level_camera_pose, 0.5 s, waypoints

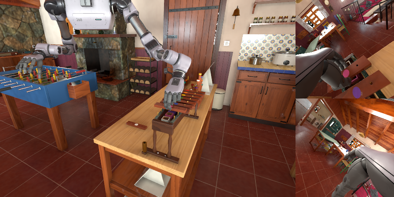R -644 205 871, -1 87 -50, 13 -49 -86, 96, tips 15 -12 123, 26 105 124, 5 106 125, -16 106 122, -40 102 103. L 107 326 703, 0 100 0, 46 0 89, 29, tips 15 -24 124, 22 -69 125, 5 -68 125, -12 -42 56, -28 -40 51. Base. Camera 574, 0 38 92, 100 1 0
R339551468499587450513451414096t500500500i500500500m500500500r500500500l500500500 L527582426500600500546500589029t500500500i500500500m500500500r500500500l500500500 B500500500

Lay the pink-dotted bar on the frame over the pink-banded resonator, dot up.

L526583425499600500548500588015t502484496i499507498m500508497l500500501
